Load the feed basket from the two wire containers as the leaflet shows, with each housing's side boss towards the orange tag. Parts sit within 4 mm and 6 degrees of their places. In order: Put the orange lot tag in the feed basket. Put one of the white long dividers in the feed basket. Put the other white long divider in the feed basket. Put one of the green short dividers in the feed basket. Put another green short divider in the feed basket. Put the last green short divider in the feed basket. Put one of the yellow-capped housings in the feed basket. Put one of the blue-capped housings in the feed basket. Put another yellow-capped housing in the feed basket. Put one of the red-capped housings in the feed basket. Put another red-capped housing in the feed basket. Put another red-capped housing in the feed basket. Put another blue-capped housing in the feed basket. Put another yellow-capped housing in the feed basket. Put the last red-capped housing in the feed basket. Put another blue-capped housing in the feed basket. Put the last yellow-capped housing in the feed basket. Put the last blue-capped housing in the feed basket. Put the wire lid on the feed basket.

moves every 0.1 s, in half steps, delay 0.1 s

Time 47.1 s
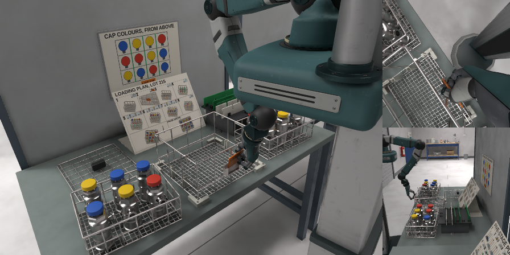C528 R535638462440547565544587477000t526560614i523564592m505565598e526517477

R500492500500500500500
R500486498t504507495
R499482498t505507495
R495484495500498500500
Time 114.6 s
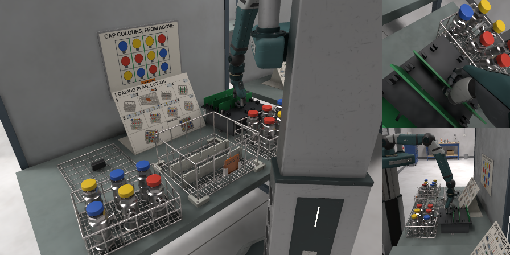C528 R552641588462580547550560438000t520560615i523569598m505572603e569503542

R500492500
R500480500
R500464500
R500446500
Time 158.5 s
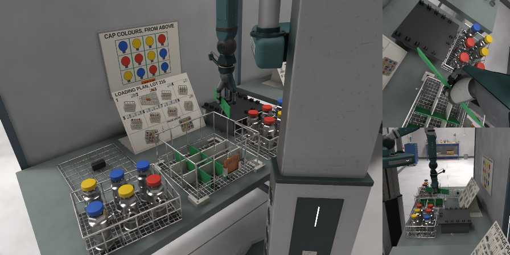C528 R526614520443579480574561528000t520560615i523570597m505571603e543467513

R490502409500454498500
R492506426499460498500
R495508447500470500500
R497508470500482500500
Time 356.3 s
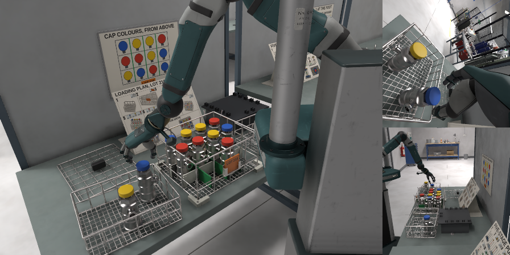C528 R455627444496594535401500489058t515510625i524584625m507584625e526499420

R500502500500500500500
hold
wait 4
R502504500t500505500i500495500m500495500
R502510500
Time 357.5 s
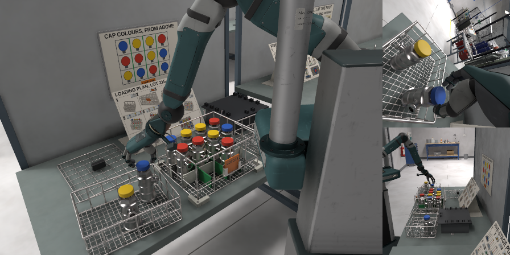C528 R455632444496594535401500489046t515516625i524577625m507577625e524503420

R502516500t500504500i500495500m500495500
R500508500t500504500i500499500m500495500
Rt500502500i500499500m500499500
R502502500t501506499i499497499m500498499
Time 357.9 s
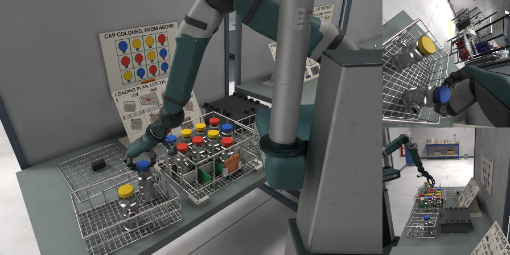C528 R455634444496594535401500489040t515518625i524574626m506573626e523505421

Rt501508498i499496499m500497498
hold
Rt501508499i500494500m500495499
hold
R500500500498504501500
R500500502494508500500
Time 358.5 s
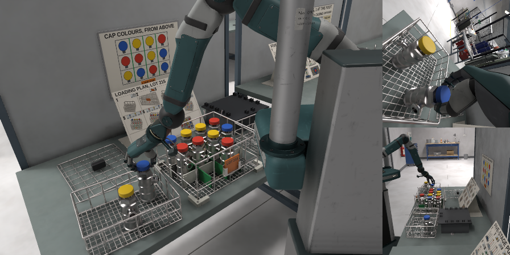C528 R456635444496594534401500490039t515519624i525573626m507573625e523505421

R500500502490514500500
R499498504484518500500
R499498504482522500500
R499500504481524501500
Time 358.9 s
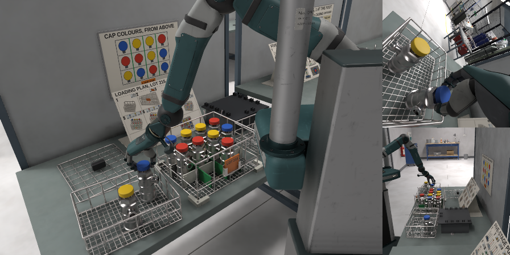C528 R456635445500597525400500501039t514518624i525573626m507573625e523504421

R501500504481526501500
R501500504481526501500
R500500506481526503500
R500500506483526504500
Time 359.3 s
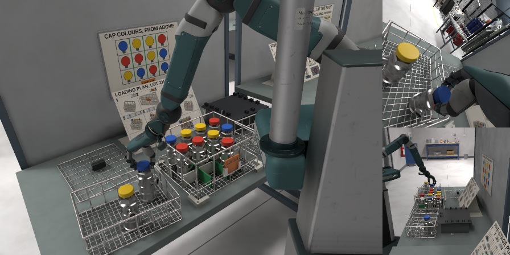C528 R456635445502600509403500523039t514518624i525573626m507572625e523505423

R501500504484524504500
R501500502486520505500
R501500502493512502500
R500500500496506501500t503509499i499496499
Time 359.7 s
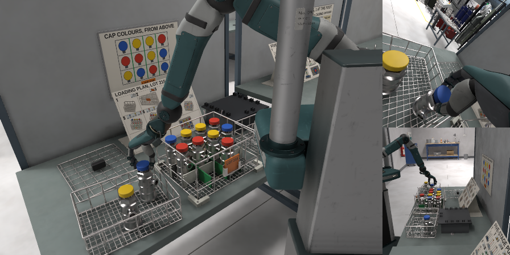C528 R456635445500600500407500536039t514518624i525573626m507572625e524505424

R500500500
hold
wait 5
Rt502515497i498493498m500494498
Rt503523495i498489497m499491497
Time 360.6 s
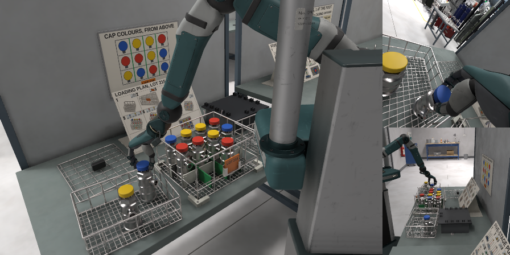C528 R456635445500600499407500537039t515518624i524573626m507572625e524505424

Rt503524494m499490497
Ri499488497
R500496500
R500492500
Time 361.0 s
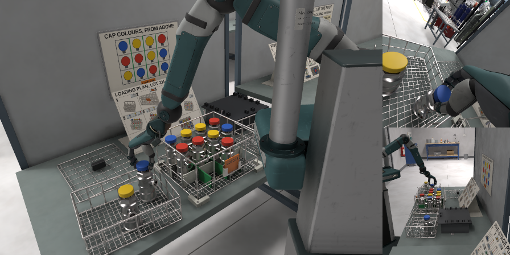C528 R456635445500600499407500537037t516520624i524573625m506572625e523505424

R500478500
R500462500
R502444500
R502426500
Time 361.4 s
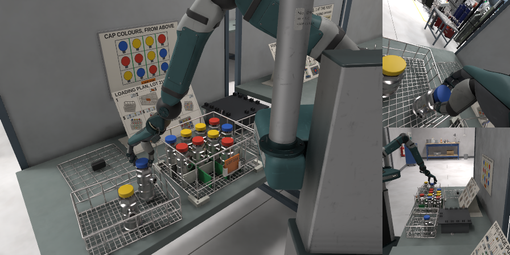C528 R456629445500600499407500537037t516520624i524573625m506572625e527499422

R500412500t501523494
R500408498
R500406498
R500406500
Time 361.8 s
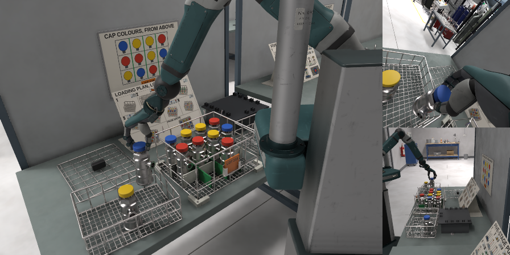C528 R456613445499600499407500537037t516520624i524573625m506572625e534490420

R508408502
R519414505500502500500
R542438515500506500500
R564462524500510500500
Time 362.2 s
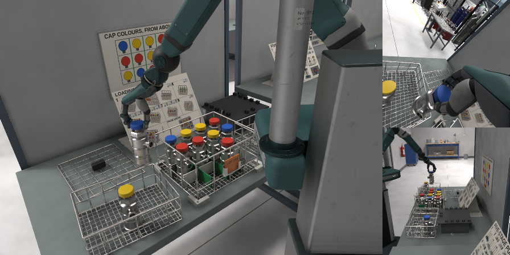C528 R459592446499600499408499538037t516520624i524573625m506572625e548478415

R583482531500512498500
R595492534500514498500t500523494m501490497
R600496535500516500500
R600498537500518500500
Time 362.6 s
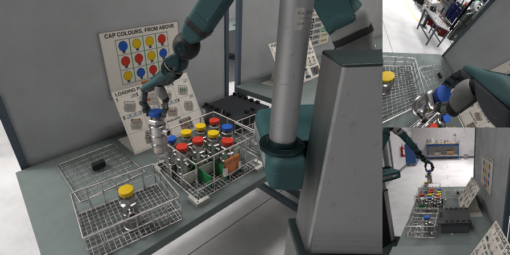C528 R477589452499600499412500547037t515520624i524573625m506572625e561472414

R602500538500518498500
R602500538500520498500
R601498540500522498500
R598498539500522498500
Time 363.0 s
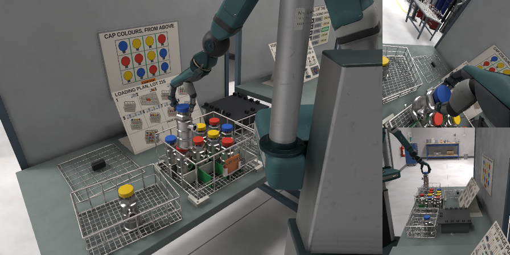C528 R498589459499600499420499560037t514520624i525573625m507572625e572468413

R584498533500518498500
R567498527500516498500t503523495m499489497
R543498519500510498500
R522498512500504498500
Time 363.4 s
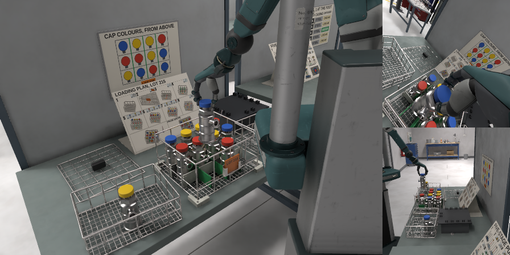C528 R513589465499600499428500569037t514520624i525573625m507572625e577467411

hold
R503498503
hold
R502498500
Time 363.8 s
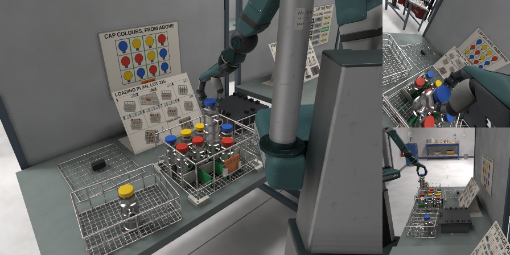C528 R516589466500600500429500570037t515520624i525573625m506572625e578466411

hold
hold
hold
R502504500500502500500
R501514502
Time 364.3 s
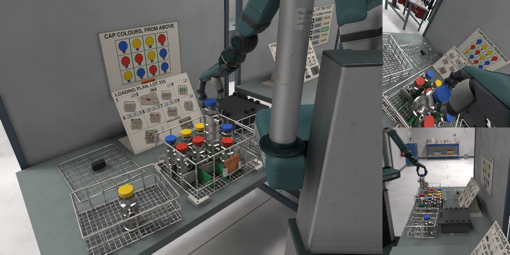C528 R516589466500600500429500571037t515520624i525573625m506572625e578467411

R501534502498502501500
R501552502498504501500
R502568500
R500576500
